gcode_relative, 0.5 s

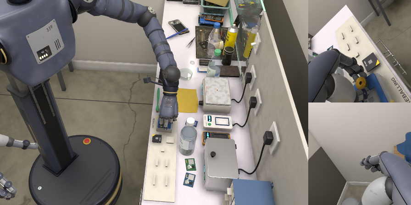R 459 -372 500, 76 36 -54, 45 -89 3, 96, tips 15 -12 123, 21 106 124, 4 106 125, -13 107 122, -28 104 102. L 471 217 56, 0 1 -100, -46 89 1, 16, tips 15 -31 124, 24 -62 126, 6 -62 125, -10 -42 56, -22 -42 51. Base. Camera 896 -499 1097, -38 56 -74, 83 56 1

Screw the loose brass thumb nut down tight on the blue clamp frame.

T2 G91 G1 X0.1 Y-0.4 Z0.1 A-0.2 B0.0 C-53.3 S1.0
T2 M100 (thumb) -0.7 3.1 1.5
T2 M100 (middle) -0.1 -1.3 0.8
T2 M100 (ring) 0.4 -1.7 -0.8
